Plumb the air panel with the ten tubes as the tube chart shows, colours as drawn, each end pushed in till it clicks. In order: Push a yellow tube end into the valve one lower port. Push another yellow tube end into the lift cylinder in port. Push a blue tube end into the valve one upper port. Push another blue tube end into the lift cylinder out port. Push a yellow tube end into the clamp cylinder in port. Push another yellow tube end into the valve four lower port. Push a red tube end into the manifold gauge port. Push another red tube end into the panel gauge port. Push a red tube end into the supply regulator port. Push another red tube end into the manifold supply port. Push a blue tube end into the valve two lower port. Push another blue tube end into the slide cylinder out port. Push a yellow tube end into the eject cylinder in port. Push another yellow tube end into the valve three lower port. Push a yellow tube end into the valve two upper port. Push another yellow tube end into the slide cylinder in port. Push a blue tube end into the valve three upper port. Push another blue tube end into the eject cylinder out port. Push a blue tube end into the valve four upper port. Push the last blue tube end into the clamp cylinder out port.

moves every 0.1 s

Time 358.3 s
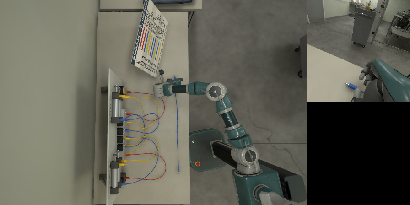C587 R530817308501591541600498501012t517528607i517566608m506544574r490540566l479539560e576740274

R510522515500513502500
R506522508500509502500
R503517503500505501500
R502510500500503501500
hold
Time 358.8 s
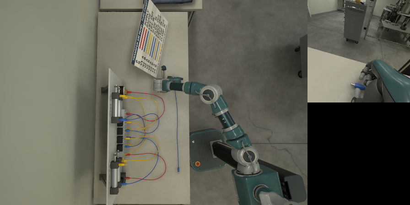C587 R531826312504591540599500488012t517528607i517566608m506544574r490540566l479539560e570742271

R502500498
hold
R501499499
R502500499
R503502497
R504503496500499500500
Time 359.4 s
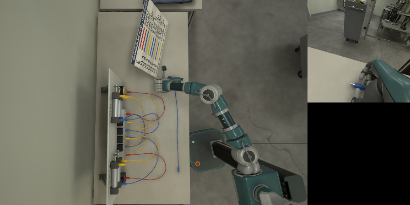C587 R532827311504592540599501488012t517528607i517566608m506544574r490540566l479539560e570742271

R504503496
R503503496500499500500
R502504497
R502504498
R502505498
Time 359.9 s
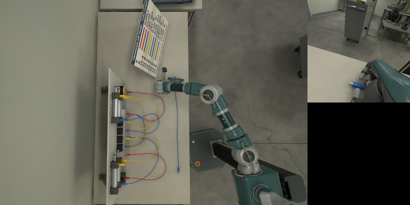C587 R532830310504591540599500490012t517528607i517566608m506544574r490540566l479539560e570743271

R502505498
R501505499
R501504499
R501504499
R501499499
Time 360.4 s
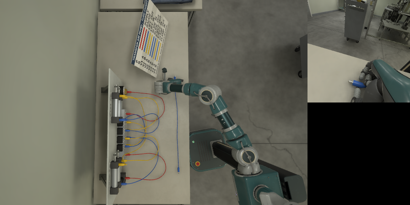C587 R532832310504591540599500490012t518528606i517566607m506544574r490540566l479539560e569744270

hold
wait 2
R502499499
hold
Rt500504500i500495500
hold
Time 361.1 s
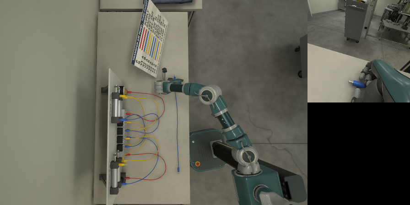C587 R532832310504592540599501490011t517528606i517566608m506544574r490540566l479539560e569744271

Rt500504500i501495500
Ri501495500
Rt500502500i501495500
Rt500502500i500495500
Rt500503500
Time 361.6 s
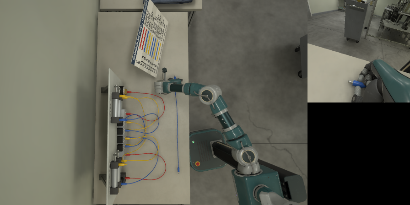C587 R532832310504592540599500490003t518533607i519558608m506544574r490540566l479539560e569744271

Rt501505497i501494496m500500499r500500499l500500499
R501500499t502513492i503487491m500500497r500500497l501500497
Rt503520487i505480485
Ri504482487m500500497r500500497
Rt502518490i504483490m500500497r500500497l501500497
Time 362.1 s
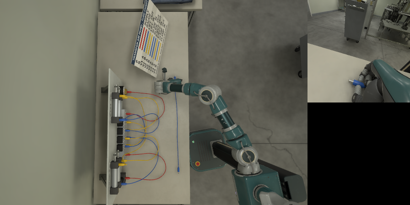C587 R532832310504592540599500490000t518535606i519556607m506544571r491540563l479539557e569744271

Rt501514493i503486493m500500497
R501500499t500509495i502490495m500500497r500500497
Rt500509495m500500497r499500497l500500498
Rt500510494m500500497l500500498
Rt501513493i503488493m500500497r500501497
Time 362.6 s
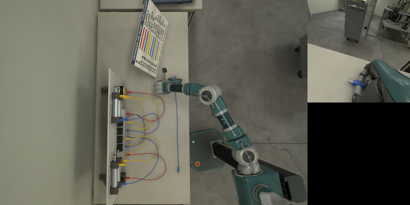C587 R532832310504592540599500490001t518534606i519556607m506544566r490540559l479539553e569744271

Rt501515491i503486491m500500497l500501498
Rt502517490i504484490m500501498r500501498
Rt502519488i504482488r499501499
Rt502521487i504480487m500501499r499501499l500501499
hold
Rr500501499l500501500
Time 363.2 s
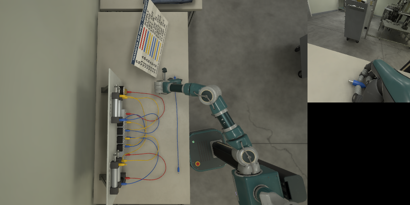C587 R532832310504592540599500490001t518535606i519556608m507545563r490542557l478541551e569744270

Rt502521486i504480486r500502499l501500501
Rl502497503
hold
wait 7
R501495499
R501488498
